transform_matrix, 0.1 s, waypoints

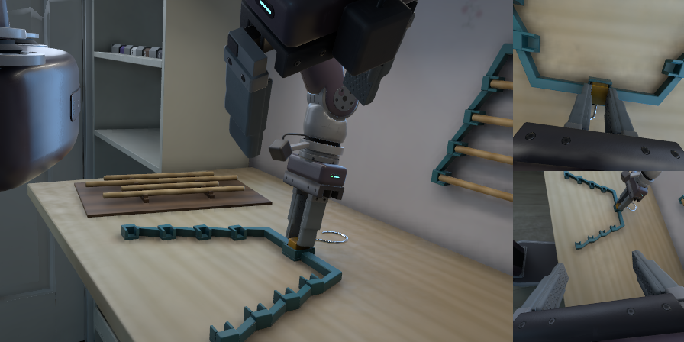R 305 -195 279, 23 64 -73, 92 10 37, 94. L 495 145 37, -16 -3 -99, -14 99 -1, 23. Base. Camera 131 -526 315, 37 90 -23, 93 -37 7
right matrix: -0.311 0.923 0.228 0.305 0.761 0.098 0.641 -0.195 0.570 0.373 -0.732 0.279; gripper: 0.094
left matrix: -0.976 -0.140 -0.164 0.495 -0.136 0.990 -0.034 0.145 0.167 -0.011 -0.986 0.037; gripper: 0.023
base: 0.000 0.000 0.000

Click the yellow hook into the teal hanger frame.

right matrix: -0.313 0.921 0.230 0.304 0.761 0.098 0.641 -0.196 0.568 0.376 -0.732 0.281
left matrix: -0.976 -0.141 -0.167 0.495 -0.137 0.990 -0.035 0.146 0.170 -0.011 -0.985 0.042; gripper: 0.000
